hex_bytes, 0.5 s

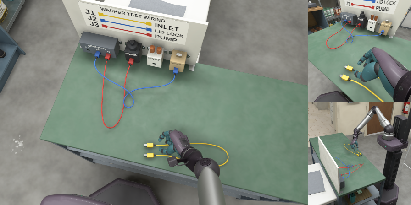R 27 919 176, -56 83 -1, -4 -2 100, 10, tips 15 29 124, 15 65 126, 6 43 74, -10 40 66, -22 39 59. Base. Camera 987, 0 94 35, 100 0 0

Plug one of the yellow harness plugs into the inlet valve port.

7FD8168097BC81B802E2A800800800800800800800800800800800800800800800800800800
